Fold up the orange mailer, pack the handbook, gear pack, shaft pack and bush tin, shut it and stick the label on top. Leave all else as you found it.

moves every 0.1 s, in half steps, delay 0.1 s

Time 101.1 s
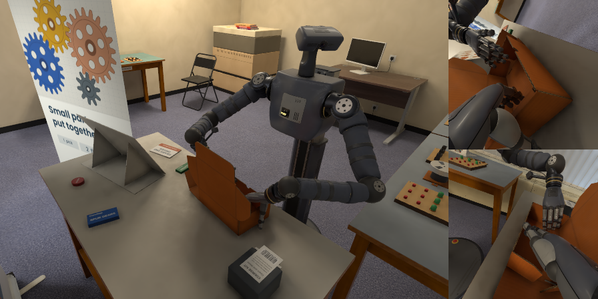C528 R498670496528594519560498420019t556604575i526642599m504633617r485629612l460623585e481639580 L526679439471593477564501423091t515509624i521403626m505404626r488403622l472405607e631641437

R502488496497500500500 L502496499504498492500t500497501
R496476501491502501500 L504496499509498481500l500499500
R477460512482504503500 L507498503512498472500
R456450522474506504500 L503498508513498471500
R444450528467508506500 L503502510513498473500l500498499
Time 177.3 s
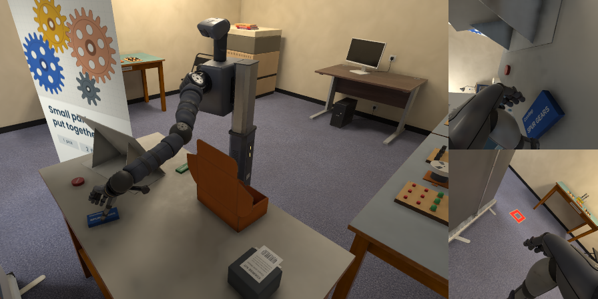C528 R436651732500600500414500551096t515488623i521606624m504606626r488607621l472601604e532624742 L383677442456587477547500412073t515496625i521410626m504406625r488405622l473410609e454619494

L500522500t500493500i500511500m500512500r500511500l500504500
L501516502t500496500i500504500m500511500r500511500l500504500
Lt500502500i500499500m500505500r500505500
L502504499t501497500i500502500m501500500r500506500l500504500
Lt501488499i500506499m501501499
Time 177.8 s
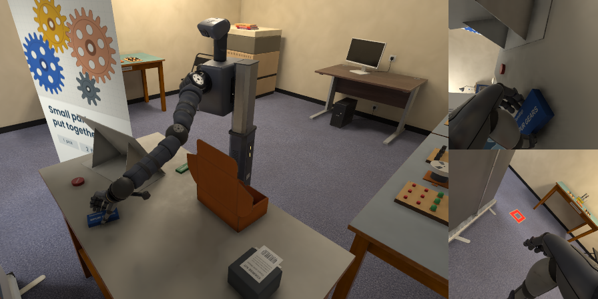C528 R436651732500600500414500551096t515488623i521606624m504606626r488607621l472601604e532624742 L383683442456587477547500412054t514489625i521420626m503421626r488421622l473421609e450620495

Lt502480497i500511498m500504499
Lt502480497i500511498m500505499
Lt502480497i500513499m500508499r500503500l500502500
hold
Lt501480497
Li500513498
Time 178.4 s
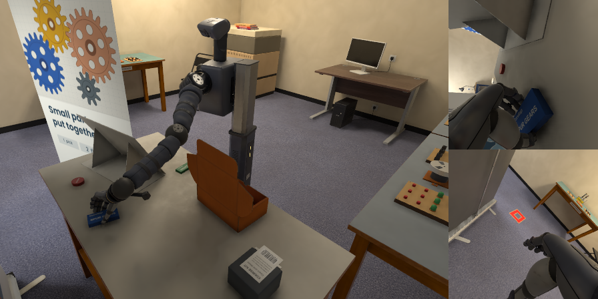C528 R436651732500600500414500551096t515488623i521606624m504606626r488607621l472601604e532624742 L383683442456587477547500412051t515486624i521420626m504420625r488427622l473425609e450620495

hold
hold
L500502500
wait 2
R512496499501498502500 L499490498
R527490500501494502500 L500474500e519486492
R550482501501492504500 L498448501e529474486
R568476503502490506500 L498428504
R567476501502488506500 L495424504
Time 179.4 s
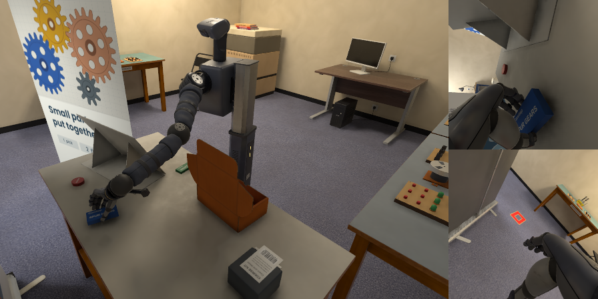C528 R441649732498600501412498548096t515488623i521606624m504606626r488607621l472601604e540617743 L383678442456587477547500412051t515486624i522421625m504420625r488427622l473425609e454618494

R556480499502488506500 L492432503500502500500
R548480498502490506500e547304476 L488436504502502499500
R556478496501488504500e544312451 L486424505502502499500
R576472499502486506500e552334421 L485406506502502499500
R585470505503486508500e553364405 L484394512502502499500
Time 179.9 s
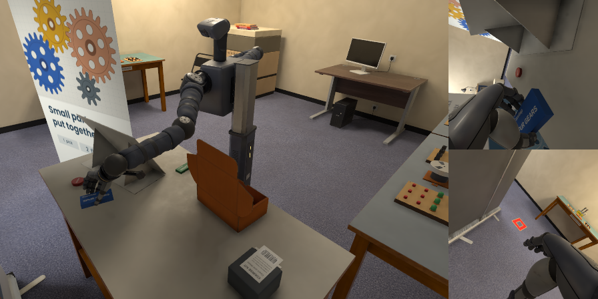C528 R457644731493600503408492537096t515488623i521606624m504606626r488607621l472601604e558572737 L380658443456587477546500411051t515486624i522421625m504420625r488427622l473425609e458609491

R580472512501486509500e539388403 L480394520500502497500
R560478511502488506500e517414421 L472398525502504496500
R539484509500492503500e501438447 L463402534502506496500
R520492503498496501500e495464472 L460404536502506496500
Re495486489 L462404540503504493500
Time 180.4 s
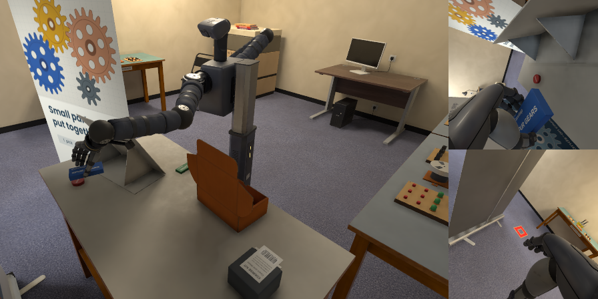C528 R475637733487599504405486527096t515488623i521606624m504606626r488607621l472601604e567544716 L374630449458589480543500410051t515486624i522421625m504420625r488427622l473425609e456596489

L460406544503506493500
L456410544503506493500
L448416547503506493500
L443422551503508493500
L449438546503508493500
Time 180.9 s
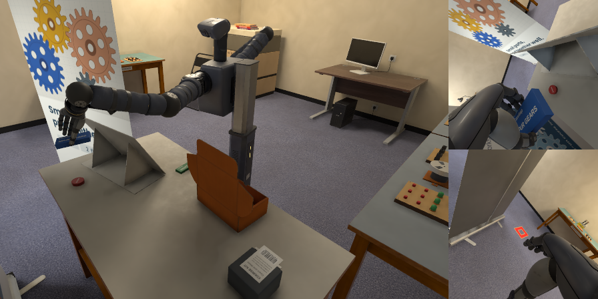C528 R476637733486599503405486526096t515488623i521606624m504606626r488607621l472601604e566543714 L362605461463591484538500407051t515486624i522421625m504420625r488427622l473425609e443585490

L460456536
R501500502 L468464528500504497500
L473464524500504497500
L475470523502504496500
L478476521
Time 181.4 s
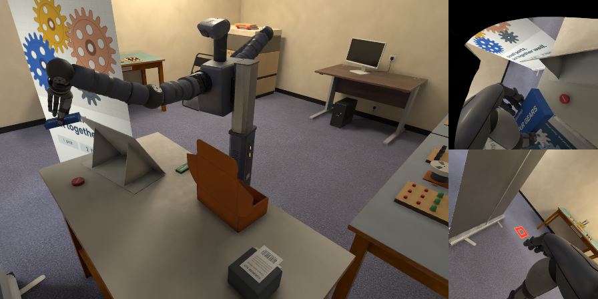C528 R476637733486599503405486526096t515488623i521606624m504606626r488607621l472601604e566542714 L352593471467593488533500406051t515486624i522421625m504420625r488427622l473425609e427579496

L485484513
hold
hold
hold
hold
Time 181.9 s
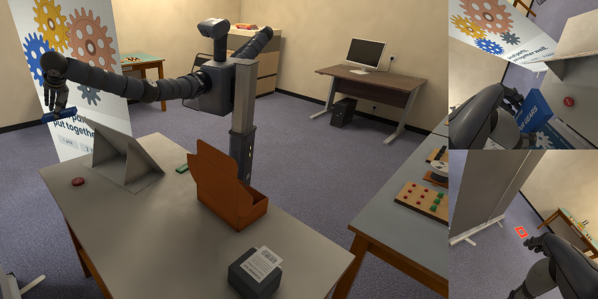C528 R476637733486599503405486526096t515488623i521606624m504606626r488607621l472601604e566542714 L349589473467594489532500405051t515486624i522421625m504420625r488427622l473425609e423575498

B500500503
B500500509
B500500518
B500500527
R499500498 L503500498 B500500535
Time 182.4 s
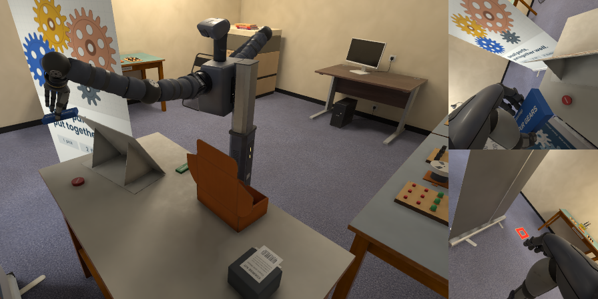C528 R472637733486599503404486524096t515488623i521606624m504606626r488607621l472601604e563542716 L352589470468594488534500406051t515486624i522421625m504420625r488427622l473425609e426575496

B500500542
B500500549
R500500500 B500500555
L502498499 B500500561
B500500566
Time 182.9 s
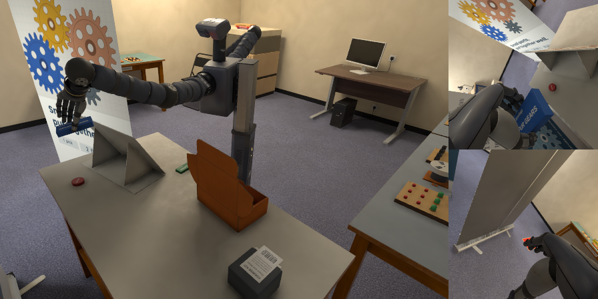C528 R453637726486599501401486508096t515488623i521606624m504606626r488607621l472601604e545543724 L378590447470594483549500413051t515486624i522421625m504420625r488427622l473425609e446576485

L502500499 B500500571
R500500500 L502500499 B500500575
B500500579
B500500581
R500500500 B500500583
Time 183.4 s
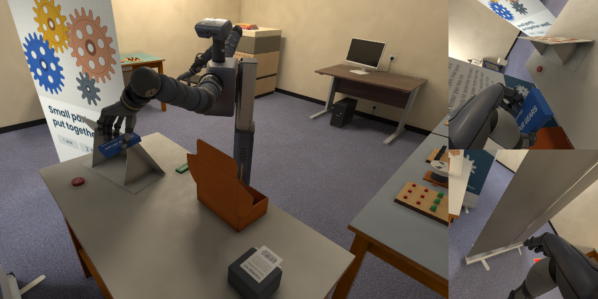C528 R424637708486599497403486481096t515488623i521606624m504606626r488607621l472601604e513543732 L427590419476594475571500429051t515486624i522421625m504420625r488427622l473425609e482575475

B500500584
L501498502 B500500585
B500500584
B500500582
B500500579
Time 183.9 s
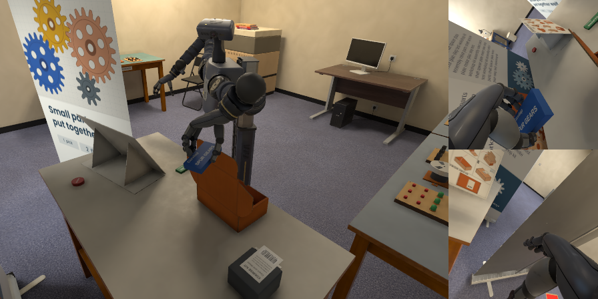C528 R400637682488599493412486455096t515488623i521606624m504606626r488607621l472601604e475543729 L483589405483594470588500452051t515486624i522421625m504420625r488427622l473425609e525575475

B500500576
B500500573
B500500569
B500500563
L498500501 B500500557
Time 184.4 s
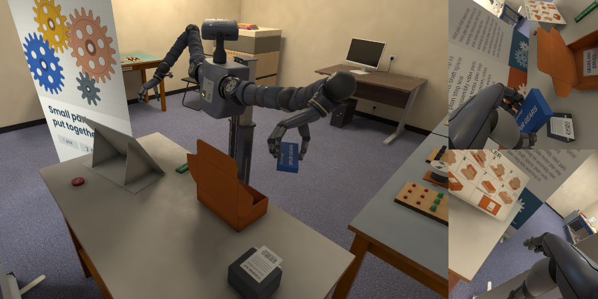C528 R383637646490599490430486430096t515488623i521606624m504606626r488607621l472601604e444543717 L548589409494594466598500481051t515486624i522421625m504420625r488427622l473425609e562575486

B500500550
R500500503 B500500543
L497498500 B500500536
B500500529
B500500521
